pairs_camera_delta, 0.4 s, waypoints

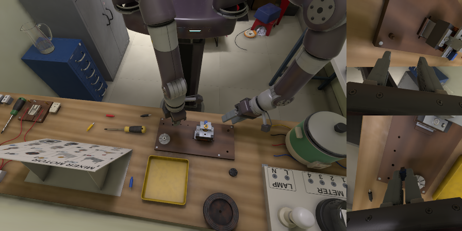R 11 24 720, 3 50 86, 39 79 -47, 11. L 244 17 744, -52 39 76, -85 -14 -51, 50. Base. Camera 738, -4 -50 -87

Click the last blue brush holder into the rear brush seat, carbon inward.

R: position x=+82 y=+21 z=-50 rotation rx=-1.5 ry=-20.7 rz=-36.3 grip=-11 | L: position x=+0 y=+0 z=+0
